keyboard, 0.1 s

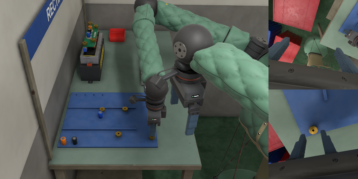R 87 811 801, 0 100 0, 5 0 100, 36. L 134 508 558, 0 100 0, -21 0 98, 110. Base. Camera 876, 1 61 79, 100 -2 0

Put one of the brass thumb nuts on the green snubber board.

R> f5
